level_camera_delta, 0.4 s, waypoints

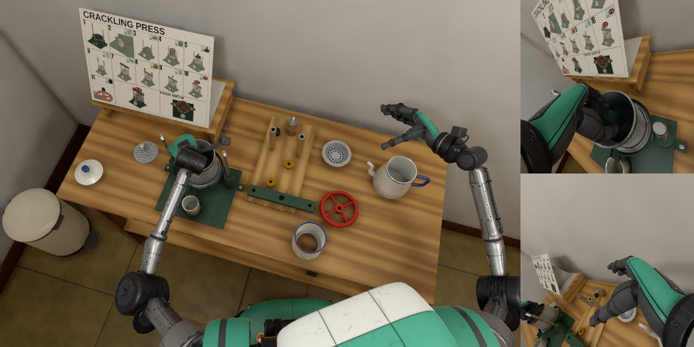R 338 879 515, -90 43 12, 13 -1 99, 96, tips 15 -12 123, 21 106 124, 4 106 125, -13 107 122, -28 104 102. L -193 1032 501, 7 100 4, 48 0 -88, 24, tips 15 -20 124, 15 -73 126, 6 -44 74, -10 -40 66, -22 -39 59. Base. Camera 1202, 0 92 40, 100 0 0

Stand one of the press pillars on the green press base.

R500500500 L495455493501501496500t500500500i500501500m500500500r500500500l500500500 B500500500
